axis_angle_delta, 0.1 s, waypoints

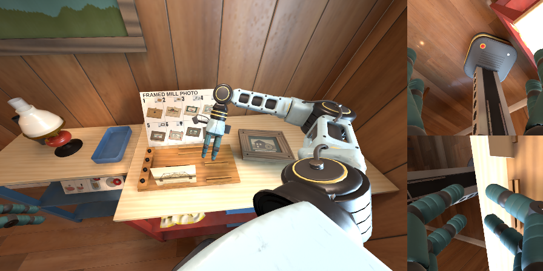R 351 -245 197, -32 52 -79, 61 -53 -59, 20, tips 19 -18 131, 19 18 131, -19 18 131, -19 -17 131. L 393 278 267, 0 0 -100, 32 -95 0, 112, tips 19 66 131, 19 -66 131, -19 -66 131, -19 66 131. Base. Head -36 46. Camera 117 -49 619, 55 -41 -73, -59 -81 0

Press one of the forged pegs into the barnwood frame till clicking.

right position: 3.2 4.2 -1.1; rotation: 0.10 -0.08 0.99 4.0; gripper: 2.0; thumb: 0.0 0.0 0.0; index: 0.0 0.0 0.1; middle: 0.0 0.0 0.0; ring: 0.0 0.0 0.0
left position: 0.0 0.0 0.0; rotation: -0.07 0.15 -0.99 0.7
base: 0.0 0.0 0.0
head: 0.2 0.0
